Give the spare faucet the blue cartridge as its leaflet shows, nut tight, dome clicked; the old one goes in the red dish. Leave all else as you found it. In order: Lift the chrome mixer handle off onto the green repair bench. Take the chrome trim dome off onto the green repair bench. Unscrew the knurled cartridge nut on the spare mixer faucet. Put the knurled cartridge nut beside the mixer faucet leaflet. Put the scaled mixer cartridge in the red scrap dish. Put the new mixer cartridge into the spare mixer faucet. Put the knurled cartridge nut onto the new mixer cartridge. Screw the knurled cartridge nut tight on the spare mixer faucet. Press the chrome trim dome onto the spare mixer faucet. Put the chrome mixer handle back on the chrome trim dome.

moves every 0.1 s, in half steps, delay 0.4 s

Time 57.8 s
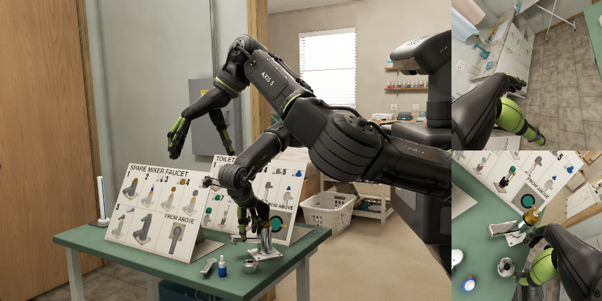C510 R515612555500600501561500579057t515511624i524582625m506582625r490540566l478539560e553541579 L486539474500600500600500490096t515512623i521394624m504394625r487393622l472396602e547530418

R527474553500590500500
R525484552500590500500
R524494549498588499500
R524502546498588499500
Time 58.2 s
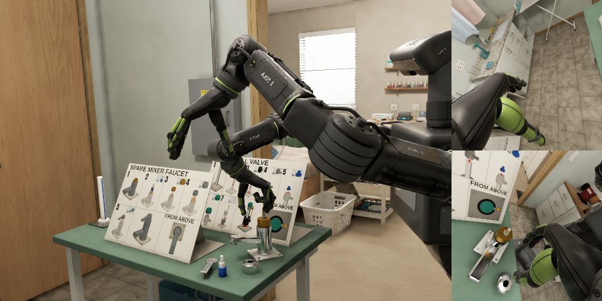C510 R519599565500600500597500525057t515511624i524582625m506582625r490540566l478539560e558537590 L486539475501600500600500490096t515512623i521394624m504394625r487393622l472396602e547530418

R519514535500578500500e549504556
R514526525500568500500e541510546
R508540510500542500500e523518526
R503554502
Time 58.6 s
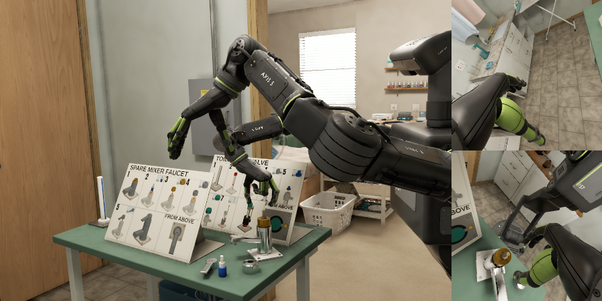C510 R524596576500600500592500460057t515511624i524582625m506582625r490540566l478539560e567538605 L486539475500600500600500490096t515512623i521394624m504394625r487393622l472396602e547530418

R502556497
R502550497
R503532500
hold
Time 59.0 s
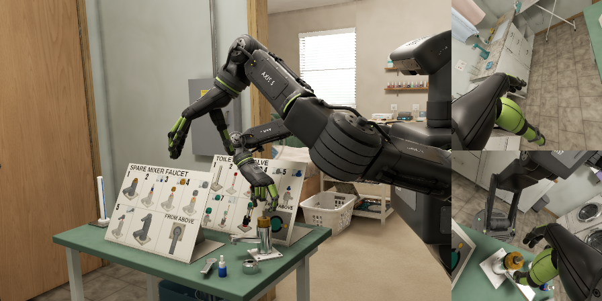C510 R526604581500600500568500426057t515511624i524582625m506582625r490540566l478539560e577540616 L487539475500600500600500490096t515512623i521394624m504394625r487393622l472396602e547530418

R503498500
hold
Rt500505500i500495500m500495500
Rt500512500i500488500m500488500
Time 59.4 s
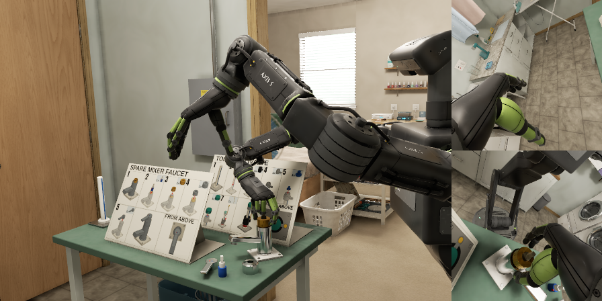C510 R526613581500600500568500427057t515511624i524582625m506582625r490540566l478539560e575545616 L486539475501600500600500490096t515512623i521394624m504394625r487393622l472396602e547530418

Rt499512500i500488500m500488500
Rt499511500i500487500m500488500
Rt500502500i500497500m500500499
Rt501515496i498493498m500492497r500500499l501500499
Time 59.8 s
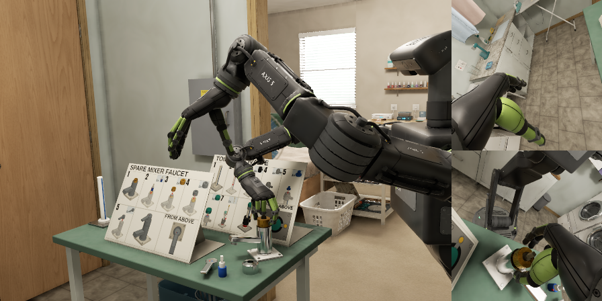C510 R526613581500600500568500427051t516513625i524579626m506580625r490540566l478539560e576545616 L487539475500600500600500490096t515512623i521394624m504394625r487393622l472396602e547530418

Rt504535488i497484495m499483493r500500497l501500497
Rt506548477i497475491m499475489
Rr500500497l501500497
R503496495500496500500t506548476i496473490m500473488r500500497l501500497
